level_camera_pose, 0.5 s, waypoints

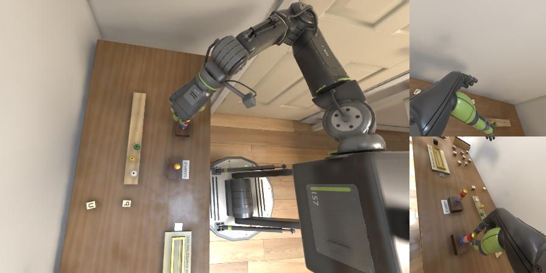R 66 555 187, -1 100 0, -74 0 -68, 4, tips 15 33 125, 16 59 126, 7 45 70, -9 41 62, -22 41 56. L -102 403 -213, -4 30 95, 97 -24 11, 96, tips 15 12 123, 21 -106 124, 4 -106 125, -13 -107 122, -28 -104 102. Camera 662, 21 95 23, 98 -21 0
R517639297499600500426500432004t500500500i500500500m500500500r500500500l500500500 L475601197496530595597476511096t500500500i500500500m500500500r500500500l500500500

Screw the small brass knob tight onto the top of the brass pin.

R517639297499600500426500432007t490499499i510501499
